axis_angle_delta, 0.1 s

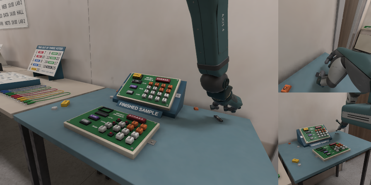R 724 -272 48, 59 26 -77, 41 -91 0, 16, tips 17 25 106, 17 68 108, 6 43 74. Base. Camera 63 -249 272, 82 50 -29, 53 -85 5

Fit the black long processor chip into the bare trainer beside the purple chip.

position: 0.0 0.0 0.0; rotation: -0.62 0.31 -0.72 0.1; gripper: 2.8; thumb: 0.1 -1.1 1.4; index: -0.3 1.5 1.5; middle: 0.0 0.0 0.0
base: 0.0 0.0 0.0
